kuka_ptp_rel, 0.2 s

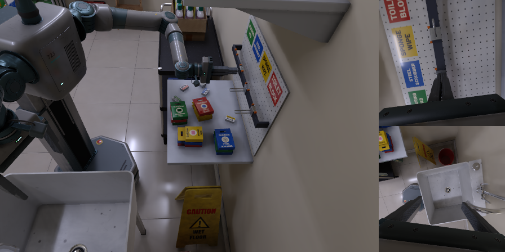R joints 2 114 21 118 -58 97 -145, 387 -462 406, 0 0 -100, 0 -100 0, 128. L joints 71 47 -90 108 -18 -83 9, 796 335 255, 94 34 0, 0 0 -100, 4. Torso joints 767. Base. Camera 803 -638 974, -13 61 -78, 96 28 7

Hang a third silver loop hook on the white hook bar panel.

L: PTP_REL {A1 0.00, A2 0.06, A3 0.01, A4 0.09, A5 0.03, A6 -0.02, A7 -0.04}
L: GRIP(30.5)
